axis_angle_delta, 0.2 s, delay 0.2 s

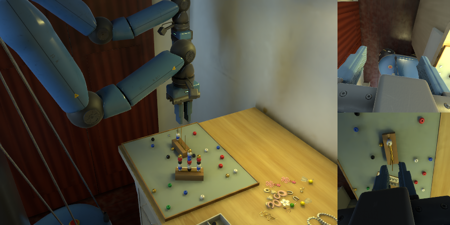R 502 -139 139, 0 0 -100, 99 10 0, 20. L 645 204 197, 0 0 -100, 0 -100 0, 94. Base. Camera 141 -957 695, 30 80 -51, 93 -37 -3

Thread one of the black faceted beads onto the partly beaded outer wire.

right position: 1.6 -5.3 -5.8; rotation: 0.04 0.05 1.00 3.8
left position: 0.0 0.0 0.0
